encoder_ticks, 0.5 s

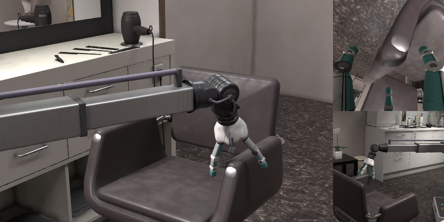R joints -25 262 262 12 -68 -118, 987 487 702, 26 33 -91, -78 63 0, 142, tips 0 -82 147, 71 41 147, -71 41 146. Torso joints 446. Camera 694 -847 1271, 7 95 -30, 100 -7 -1
1764,262,262,2180,1271,702,142,0,-82,147,71,41,147,-71,41,146,446

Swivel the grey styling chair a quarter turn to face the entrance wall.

1765,261,261,2183,1277,700,142,0,-83,147,71,41,147,-71,41,146,503
